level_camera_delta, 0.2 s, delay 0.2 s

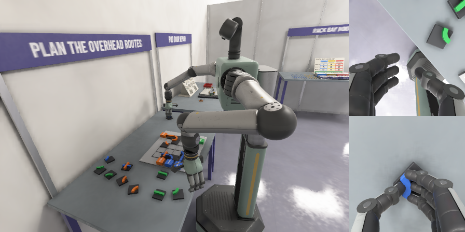R -91 703 1576, -1 100 -4, -19 -4 -98, 6, tips 0 -11 144, 23 6 145, 0 13 147, -23 6 145. L 48 588 555, 3 100 -5, -36 5 93, 25, tips 0 22 144, 23 -20 146, 0 -20 146, -23 -20 146. Base. Camera 1550, -2 41 91, 100 6 0

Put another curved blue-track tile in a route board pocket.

R500477499500499500494t500520490i500491495m500487494r500491495 L500500500500500500501t500500500i500500500m500500500r500500500 B500500500
